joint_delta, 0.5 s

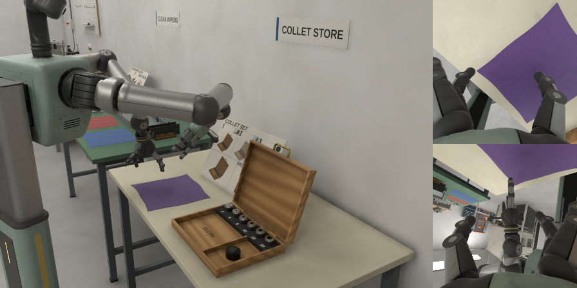R joints 73 60 -77 93 -69 37 -85, 505 -199 243, -15 75 -65, -86 -42 -29, 109, tips 0 -65 146, 23 103 129, 0 62 147, -23 103 129. L joints 96 -7 -121 99 -68 -10 -53, 452 -32 96, 24 13 -96, 36 -93 -3, 109, tips 0 64 146, 23 -103 129, 0 -62 147, -23 -102 129. Torso joints 832. Base. Camera -616 -1300 788, 73 60 -34, 63 -77 -1

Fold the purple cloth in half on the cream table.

R631348295430477324382467t500513500i500500500m500479499r500500500 L514497509538563545278468t500487500i500501500m500521500r500501500 T499 B500500500
